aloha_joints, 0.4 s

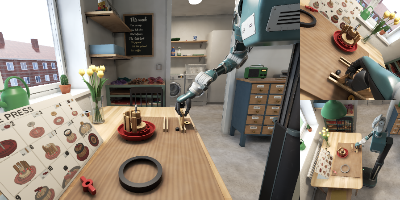R joints -15 59 -37 125 0 -47 57, 320 -189 855, 0 1 -100, 98 19 0, 7, tips 15 34 125, 24 56 125, 6 56 125, -10 40 66, -22 40 59. Torso joints 846. Base. Camera 254 612 1136, 31 -92 -24, -95 -31 -1
[-0.269, 1.032, -0.652, 2.181, -0.007, -0.824, 1.000, 0.07, 0.015, 0.034, 0.125, 0.024, 0.056, 0.125, 0.006, 0.056, 0.125, -0.010, 0.040, 0.066, -0.022, 0.040, 0.059, 0.846, 0.000, 0.000, 0.000]

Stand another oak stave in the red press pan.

[-0.270, 1.046, -0.646, 2.203, 0.005, -0.838, 1.002, 0.00, 0.018, 0.064, 0.112, 0.021, 0.044, 0.120, 0.005, 0.042, 0.118, -0.010, 0.040, 0.061, -0.020, 0.040, 0.056, 0.846, 0.000, 0.000, 0.000]
